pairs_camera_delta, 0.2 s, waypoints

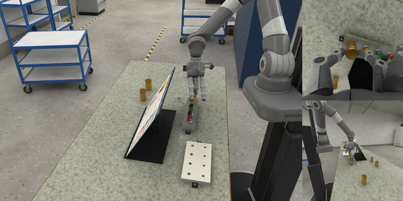R 237 -55 1461, 2 88 48, 3 48 -88, 36, tips 0 -33 176, 30 124 157, 0 26 178, -30 124 157. Base. Camera 854, -2 -84 -54

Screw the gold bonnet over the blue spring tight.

position x=+0 y=+0 z=+0 rotation rx=+0.1 ry=+3.8 rz=+2.4 grip=-17 thumb thumb_x=+0 thumb_y=+14 thumb_z=-4 index index_x=+0 index_y=-7 index_z=+6 middle middle_x=+0 middle_y=-19 middle_z=-7 ring ring_x=+0 ring_y=-7 ring_z=+6 | base forward=+0 left=+0 turn_left=+0.0
